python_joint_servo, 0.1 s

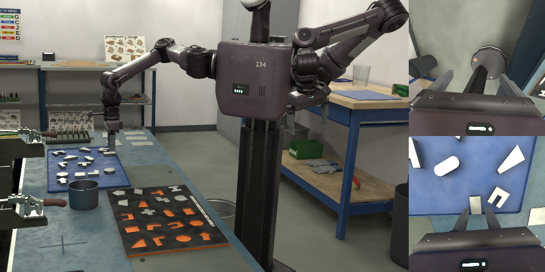R joints 82 134 -109 104 -65 -1 -73, 92 -603 43, 0 0 -100, -74 -67 0, 39. L joints 165 45 -142 140 -72 51 -154, 267 234 281, -25 8 -96, 64 -73 -23, 110. Torso joints 679. Base. Camera 1763 435 621, -91 -34 -26, -36 93 4
right.servo_j([1.432, 2.336, -1.897, 1.821, -1.129, -0.009, -1.268])
right.gripper.move(0.039)
left.servo_j([2.886, 0.794, -2.478, 2.448, -1.265, 0.883, -2.693])
left.gripper.move(0.110)
torso.move(0.679)
base.move(0.000, 0.000, 0.000)

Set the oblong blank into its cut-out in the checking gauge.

right.servo_j([1.449, 2.334, -1.913, 1.811, -1.132, -0.016, -1.273])
left.servo_j([2.880, 0.800, -2.473, 2.450, -1.272, 0.879, -2.694])
torso.move(0.680)
